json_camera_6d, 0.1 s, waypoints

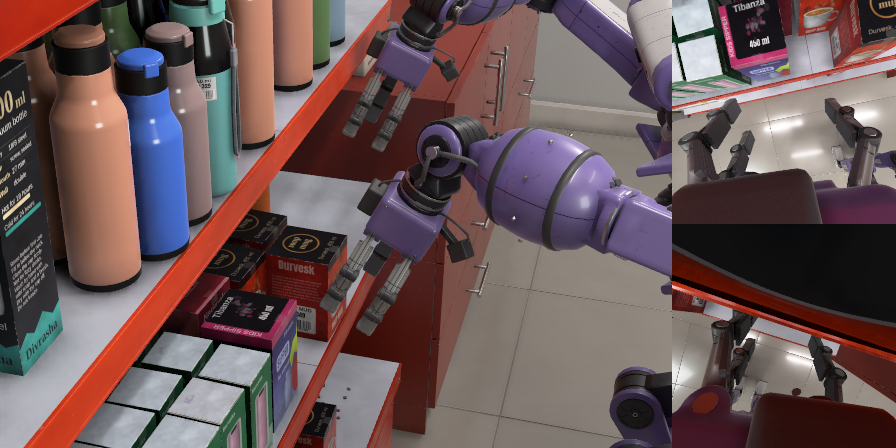R 58 -172 1817, -41 76 50, 16 -48 86, 78. L 32 87 1403, -43 72 54, 28 -46 84, 110. Camera 957, 1 -87 -48
{"right": {"position": [0.058, -0.172, 1.817], "rotation": [-0.897, -0.436, -0.074, 0.163, -0.480, 0.862], "gripper": 0.078}, "left": {"position": [0.032, 0.087, 1.403], "rotation": [-0.856, -0.516, 0.006, 0.283, -0.460, 0.842], "gripper": 0.110}}

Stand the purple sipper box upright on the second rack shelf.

{"right": {"position": [0.035, -0.143, 1.802], "rotation": [-0.830, -0.528, -0.178, 0.121, -0.483, 0.867], "gripper": 0.078}, "left": {"position": [0.012, 0.098, 1.405], "rotation": [-0.770, -0.632, -0.085, 0.283, -0.458, 0.843], "gripper": 0.110}}
